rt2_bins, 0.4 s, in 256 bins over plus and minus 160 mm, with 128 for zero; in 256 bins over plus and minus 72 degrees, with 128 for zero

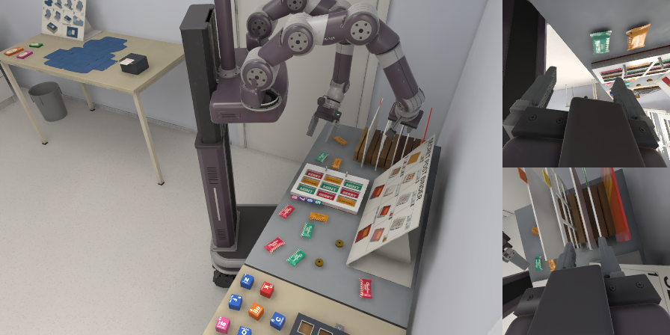R 549 -144 239, 22 54 -81, 87 -49 -9, 40. L 286 5 85, -37 -52 -77, 63 -75 21, 94. Base. Camera 100 -1232 1016, -6 75 -66, 100 4 -5

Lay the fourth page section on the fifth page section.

0 156 148 123 118 125 137 146 128 128 128 128 128 128 0 128 128 128
